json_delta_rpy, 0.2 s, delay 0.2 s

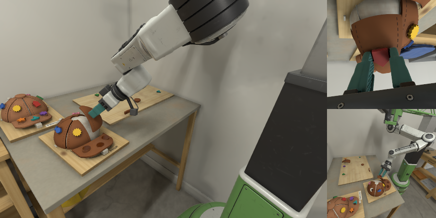R 448 359 983, 48 55 -68, -74 67 1, 28. Base. Camera -128 496 1304, 69 -56 -47, -59 -80 8

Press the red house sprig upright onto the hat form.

{"arm": {"position": {"x": -0.8, "y": 0.1, "z": -0.4}, "grip": 0.00}}
